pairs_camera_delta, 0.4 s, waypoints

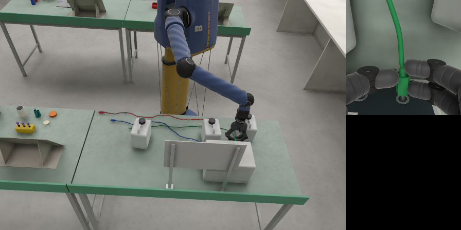R 438 176 1888, -5 76 65, 100 4 3, 8, tips 0 -17 158, 15 10 159, -15 16 160. Base. Camera 1577, 5 -69 -73

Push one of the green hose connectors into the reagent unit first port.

position x=+5 y=+46 z=+16 rotation rx=-1.4 ry=+3.0 rz=+2.8 grip=-8 thumb thumb_x=+0 thumb_y=+18 thumb_z=-11 index index_x=+0 index_y=-15 index_z=-9 middle middle_x=+0 middle_y=-15 middle_z=-8 | base forward=+0 left=+0 turn_left=+0.0
